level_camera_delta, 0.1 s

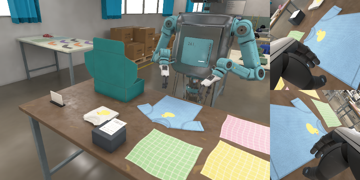R 219 488 1158, 0 100 0, -10 0 -100, 34, tips 15 22 124, 21 71 125, 4 71 125. L 441 487 1008, 0 100 0, 88 0 48, 30, tips 16 -26 123, 21 -69 125, 4 -72 125. Base. Camera 1395, 1 42 91, 100 -3 0

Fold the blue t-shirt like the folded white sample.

R513522505499491499501t500500500i500500500m500500500 L500522514500509500501t499504501i500497500m500502499 B500500500
